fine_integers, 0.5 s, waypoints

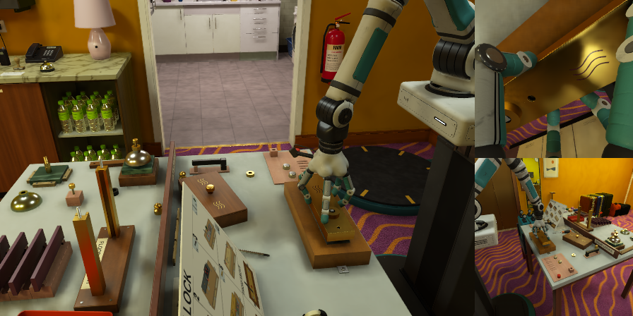R 483 182 80, 0 1 -100, -100 -1 0, 69, tips 0 -43 146, 106 -35 135, 25 34 146, -25 33 146, -102 -34 138. Base. Camera 808 1014 662, -9 -88 -47, -99 11 -1
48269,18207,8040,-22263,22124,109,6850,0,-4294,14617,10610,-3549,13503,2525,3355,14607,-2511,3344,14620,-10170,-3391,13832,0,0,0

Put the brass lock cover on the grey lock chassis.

48263,18231,7231,-22254,22116,112,5345,0,-614,12820,10041,-3249,13978,2016,371,13507,-2189,157,13417,-10015,-3254,13972,-5,-22,-1
